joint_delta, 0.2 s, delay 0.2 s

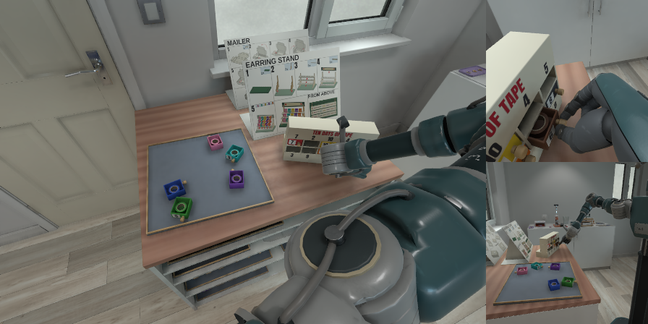R joints 59 117 -108 117 -151 74 13, 146 -666 888, 35 -54 -76, -84 -54 0, 0, tips 15 37 124, 16 57 125, 6 45 63, -10 43 56, -22 42 50. Torso joints 700. Base. Head -50 48. Camera 101 -67 1420, 43 -51 -74, -77 -64 0

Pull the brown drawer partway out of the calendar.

R498503498508498502504500t503527487i505475488m500500500r500500500l500500500 B500500500
